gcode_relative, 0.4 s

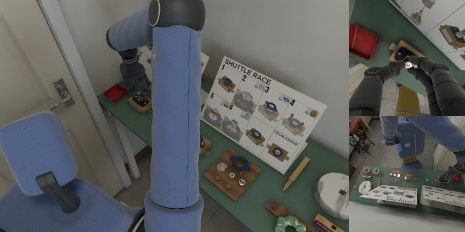R 656 224 86, 0 -1 -100, 19 -98 1, 5, tips 0 -15 176, 15 14 177, -15 12 178. Base. Camera -47 -351 930, 57 32 -76, 42 -90 -6

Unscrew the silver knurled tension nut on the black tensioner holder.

G91 G1 X-2.1 Y-1.6 Z-0.9 A-0.2 B0.1 C46.5 S0.0
